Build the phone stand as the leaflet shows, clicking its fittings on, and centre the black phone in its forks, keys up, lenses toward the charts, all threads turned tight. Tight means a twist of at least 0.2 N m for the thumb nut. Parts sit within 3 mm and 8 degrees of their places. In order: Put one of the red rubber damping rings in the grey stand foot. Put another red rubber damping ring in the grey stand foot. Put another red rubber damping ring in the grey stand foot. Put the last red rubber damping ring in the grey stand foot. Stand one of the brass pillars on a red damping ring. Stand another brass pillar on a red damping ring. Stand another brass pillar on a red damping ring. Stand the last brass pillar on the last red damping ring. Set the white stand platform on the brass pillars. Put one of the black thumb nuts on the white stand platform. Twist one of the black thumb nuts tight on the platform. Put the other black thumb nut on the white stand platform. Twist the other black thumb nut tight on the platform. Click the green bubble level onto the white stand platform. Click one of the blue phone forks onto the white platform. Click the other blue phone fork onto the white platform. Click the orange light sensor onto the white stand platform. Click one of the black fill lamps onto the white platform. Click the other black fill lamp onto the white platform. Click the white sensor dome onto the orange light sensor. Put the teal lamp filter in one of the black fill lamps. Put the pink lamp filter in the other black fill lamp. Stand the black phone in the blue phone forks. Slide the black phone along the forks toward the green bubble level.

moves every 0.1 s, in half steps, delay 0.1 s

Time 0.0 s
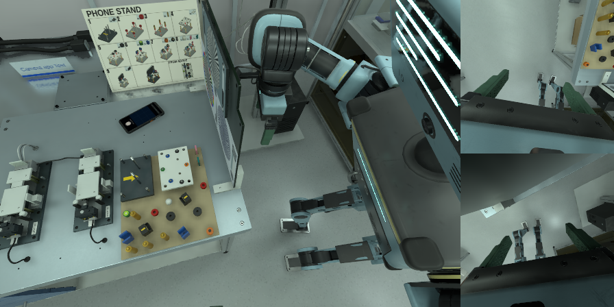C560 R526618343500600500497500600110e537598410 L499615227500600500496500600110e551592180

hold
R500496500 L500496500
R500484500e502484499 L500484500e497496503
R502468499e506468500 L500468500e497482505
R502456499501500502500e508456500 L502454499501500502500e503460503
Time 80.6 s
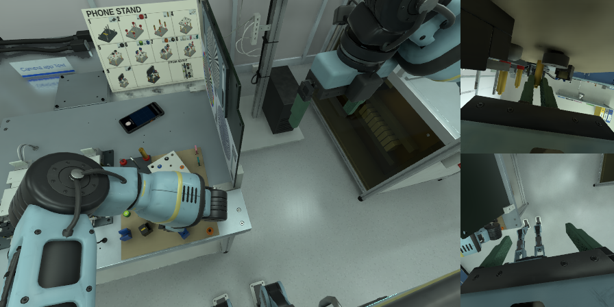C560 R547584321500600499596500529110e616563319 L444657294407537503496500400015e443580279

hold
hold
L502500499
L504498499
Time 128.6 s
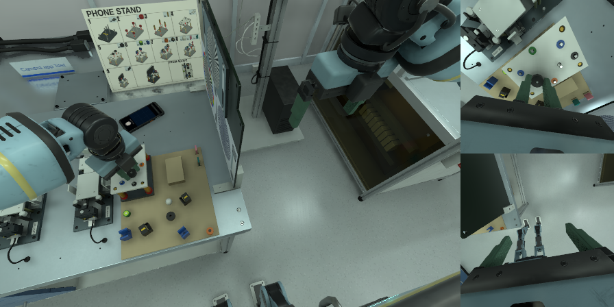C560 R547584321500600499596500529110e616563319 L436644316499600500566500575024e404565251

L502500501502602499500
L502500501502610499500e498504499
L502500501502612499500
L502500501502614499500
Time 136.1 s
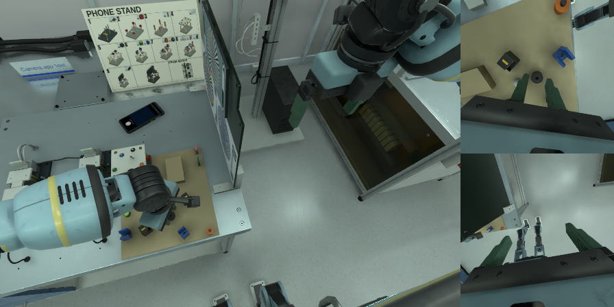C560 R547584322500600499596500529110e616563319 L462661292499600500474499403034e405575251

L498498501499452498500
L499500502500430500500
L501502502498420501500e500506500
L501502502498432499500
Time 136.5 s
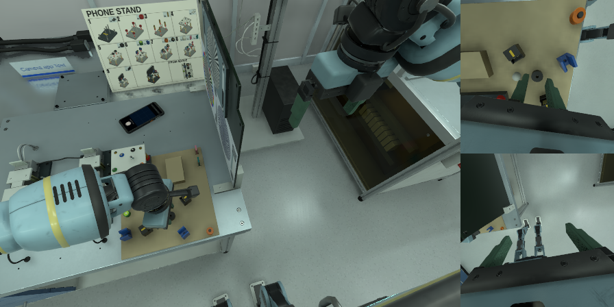C560 R547584321500600499596500529110e616563319 L462660292500600499514499401034e404576251

L501504502499454498500
L500506500500478500500
L499506498
hold
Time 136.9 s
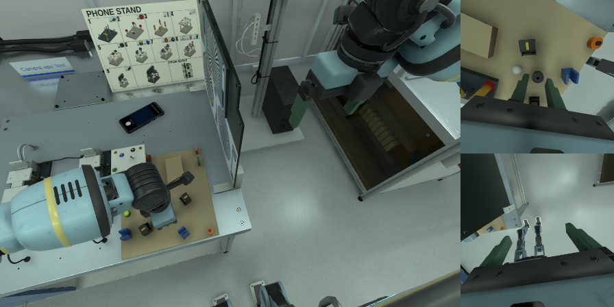C560 R547584321500600499596500529110e616563319 L462661292501600499542499409034e404577250

L500502500500500500500
L500500500
hold
L500500500
L500508500502500499500
L501516498
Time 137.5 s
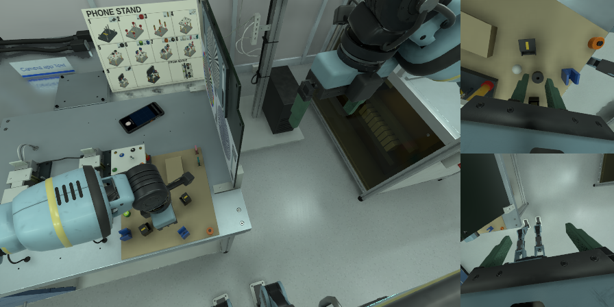C560 R548584321500600499596500529110e616563319 L462661292501600499542499409034e404578250

L501520496502500499500
L500518500502502501484
hold
L500504500500500500500
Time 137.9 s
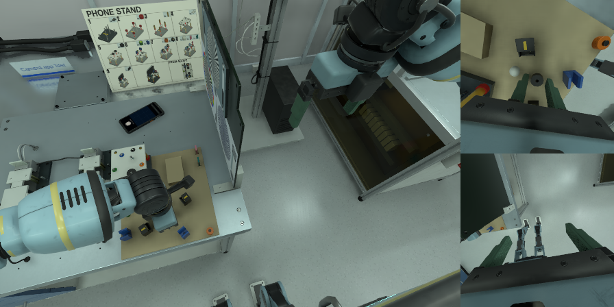C560 R547584321500600499596500529110e616563319 L462665292500600500541500409026e404580250

hold
L500498500
L500484500500500500491
L500462500
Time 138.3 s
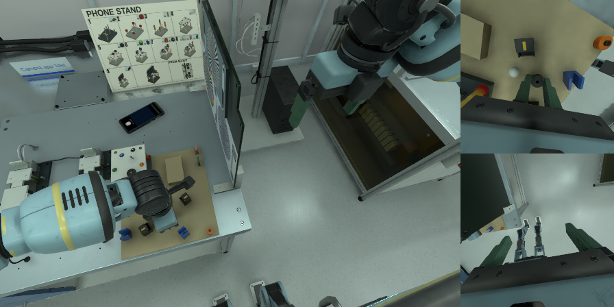C560 R547584322500600499596500529110e616563319 L462664292500600500541500409025e404579250

L500426500e492456492
L499396502500494500500e491440488
L492390510500474500500e490442486
L486406518498450501500e493456489
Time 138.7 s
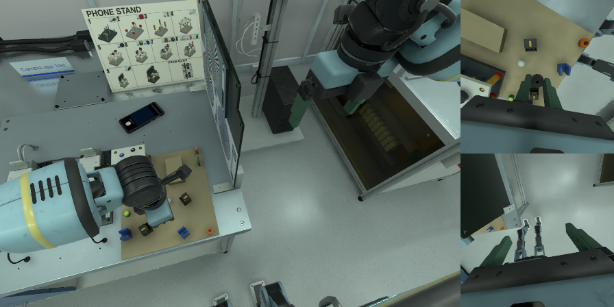C560 R548583321500600500596501529110e616563318 L462645293500600501549501413025e402569247

L478444526498428499500e497476495
L474474534499414498500e499488498
L472496534500408500500e503498503
L472498536500408500500e505500505
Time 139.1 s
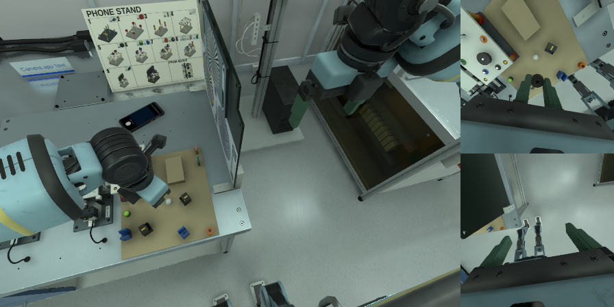C560 R547584321500600499596500529110e616563319 L456637299500600501590500455025e402565247

L474500534500406500500e506502507
L474502534500406500500e504502507
L472502534500406500500e504502509
L472500536500408500500e506500509
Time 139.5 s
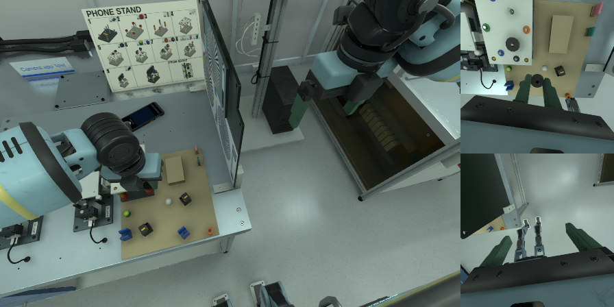C560 R548584322500600499596500529110e616563319 L451637306500600500597500524025e403566248

L474498536500408500500e509500512
L474500534500408500500e507500511
L472502534500406500500e507504511
L472498536502406501500e509502512
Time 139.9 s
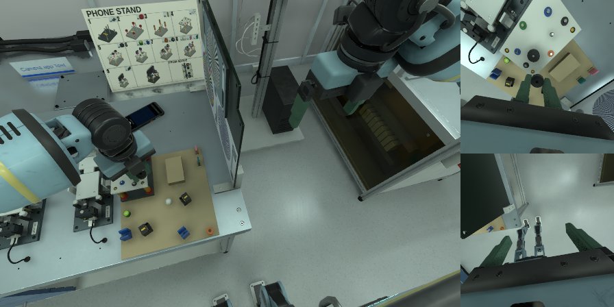C560 R548584322500600499596500529110e616563319 L445637314499600499559501581025e404566251

L474498534501408502500e509500512
L473502532500408500500e510502514
L472502534500406500500e510502514
L472498536502406499500e512500515
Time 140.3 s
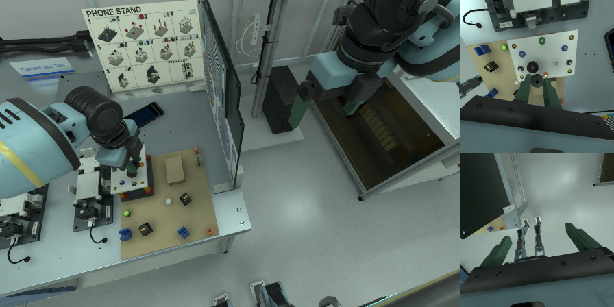C560 R548583322500600500596500529110e616563319 L439637322499600499494501600025e407566254

L474500534502408499500e512502513
L476500533502414499500e515500517
L480504526500432500500
L488508516500456500500
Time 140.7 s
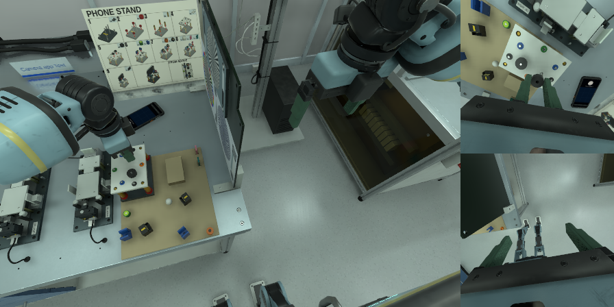C560 R547584321500600500596500529110e616563319 L434637328500600499437500578025e410566257

L494510508501478502500
L499512502
L500508500500500500500
hold
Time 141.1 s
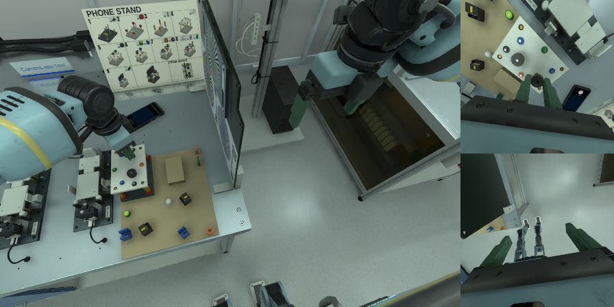C560 R548584321500600499596500529110e616563319 L433640329499600499430500571025e410568258

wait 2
L502502499
L502506499
L502512499
L500516500
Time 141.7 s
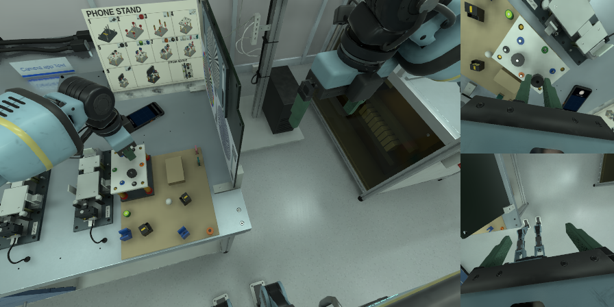C560 R548584321500600499596500529110e616563319 L433640329499600499430500571025e410568258

L500518500
L500516500
L500512500
L500506500
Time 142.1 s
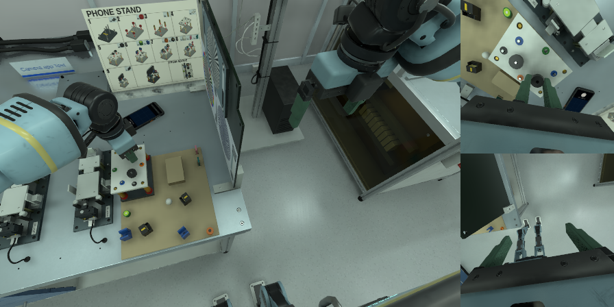C560 R548584321500600499596500529110e616563319 L433644329499600499430500571025e411570258

hold
L500504500
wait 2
L500504500500530500500
L500504500500564500500
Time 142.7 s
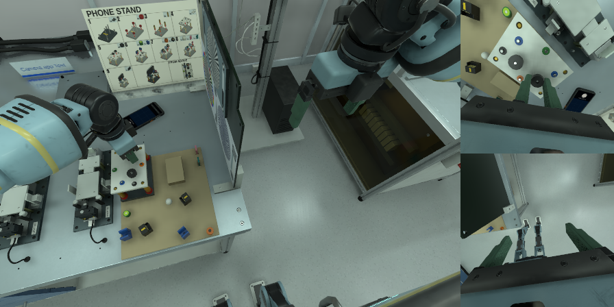C560 R548584321500600499596500529110e616563319 L433644329499600499432500573025e411570258

L500504500500590500500e500500500
L499504502500606500500
L499504502501612502500
L499504502502614501500e498502499
